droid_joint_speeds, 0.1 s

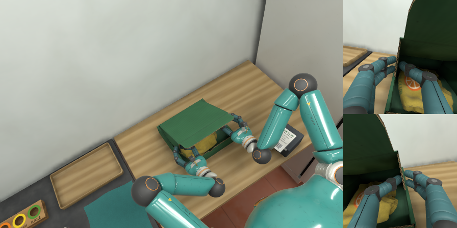R joints 141 53 -121 144 -163 104 50, 532 -120 153, 99 -4 -17, -5 -99 -10, 4, tips 0 -3 143, 12 17 146, -12 19 146. L joints 141 53 -121 143 -164 105 49, 534 123 155, 99 5 -15, 6 -100 7, 5, tips 0 6 143, 12 -15 146, -12 -16 145. Torso joints 365. Base. Camera 53 297 1189, 52 -19 -83, -53 -83 -15

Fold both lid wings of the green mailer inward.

[0.11, 0.01, -0.02, 0.03, 0.06, -0.02, 0.01, 0.73, 0.000, -0.111, 0.000, 0.000, 0.032, 0.000, 0.000, 0.041, -0.001, 0.10, 0.02, -0.01, 0.03, 0.05, -0.02, 0.00, 0.77, 0.000, 0.042, 0.000, 0.000, -0.010, 0.000, 0.000, -0.056, 0.000, -0.017, 0.000, 0.000, 0.00]
